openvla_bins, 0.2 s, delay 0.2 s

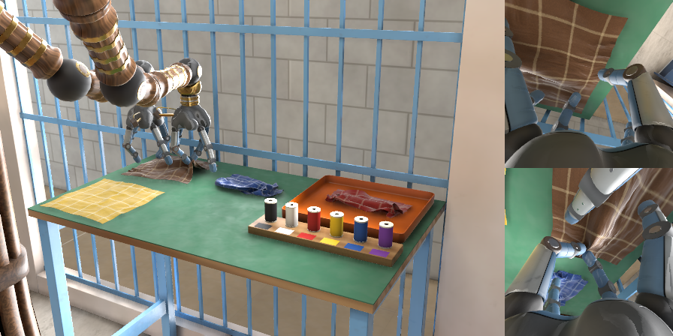R -190 -30 1868, 2 94 33, 80 -21 57, 0, tips 0 -22 175, 116 0 177, 0 -4 172, -115 0 177. L -354 -42 1971, 2 94 33, -80 21 -56, 55, tips 0 37 179, 146 0 158, 0 -38 179, -146 0 157. Base. Camera 618, -2 -94 -33

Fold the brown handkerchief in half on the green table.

128 128 128 128 128 128 0 128 128 128 128 128 128 128 128 128 128 128 128 129 131 128 128 128 128 72 128 128 128 128 128 128 128 128 128 128 128 128 128 128 128
